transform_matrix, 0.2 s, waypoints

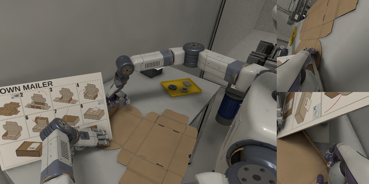R 608 -102 65, -37 -17 -91, 83 38 -41, 28, tips 16 17 107, 16 75 106, 6 43 75, -10 41 66, -22 39 59. L 588 144 3, 28 -15 -95, 55 84 3, 96, tips 15 36 106, 20 -130 106, 4 -129 109, -12 -132 103, -31 -125 83. Base. Camera 171 491 675, 41 -71 -57, -84 -54 7
right matrix: -0.418 0.829 -0.371 0.608 0.908 0.381 -0.174 -0.102 -0.003 -0.409 -0.912 0.065; gripper: 0.028; thumb: 0.016 0.017 0.107; index: 0.016 0.075 0.106; middle: 0.006 0.043 0.075; ring: -0.010 0.041 0.066; little: -0.022 0.039 0.059
left matrix: -0.789 0.546 0.282 0.588 0.526 0.837 -0.150 0.144 -0.318 0.030 -0.948 0.003; gripper: 0.096; thumb: 0.015 0.036 0.106; index: 0.020 -0.130 0.106; middle: 0.004 -0.129 0.109; ring: -0.012 -0.132 0.103; little: -0.031 -0.125 0.083
base: 0.000 0.000 0.000

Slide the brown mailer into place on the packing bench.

right matrix: -0.421 0.827 -0.372 0.601 0.907 0.384 -0.173 -0.103 0.000 -0.410 -0.912 0.065; gripper: 0.026; thumb: 0.016 0.016 0.106; index: 0.016 0.072 0.106; middle: 0.006 0.044 0.075; little: -0.021 0.039 0.059
left matrix: -0.800 0.520 0.300 0.591 0.517 0.851 -0.095 0.145 -0.304 0.079 -0.949 -0.005; index: 0.022 -0.123 0.111; middle: 0.006 -0.129 0.109; ring: -0.018 -0.127 0.107; little: -0.030 -0.125 0.084
